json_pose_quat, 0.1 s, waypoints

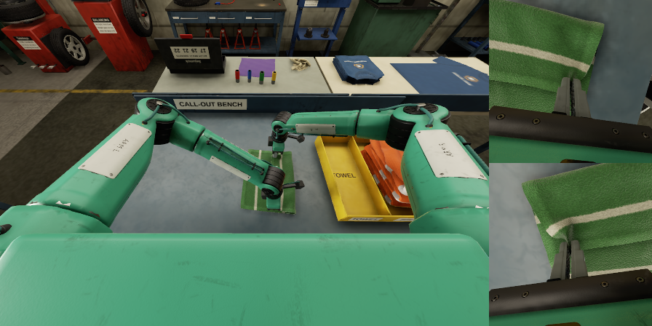R 622 -155 837, 0 -1 -100, -99 10 0, 4. L 370 -129 836, 1 -20 -98, -99 10 -3, 3. Base. Head 0 56. Camera 127 -1 1496, 56 0 -83, 0 -100 0
{"right": {"position": [0.622, -0.155, 0.837], "rotation": [0.004, 0.670, -0.743, 0.004], "gripper": 0.004}, "left": {"position": [0.370, -0.129, 0.836], "rotation": [0.064, 0.666, -0.739, 0.078], "gripper": 0.003}, "base": [0.000, 0.000, 0.000], "head": [0.001, 0.976]}

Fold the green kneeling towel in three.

{"right": {"position": [0.622, -0.153, 0.830], "rotation": [-0.004, 0.666, -0.746, -0.004], "gripper": 0.000}, "left": {"position": [0.370, -0.127, 0.828], "rotation": [0.064, 0.665, -0.740, 0.078], "gripper": 0.000}, "head": [0.008, 0.976]}
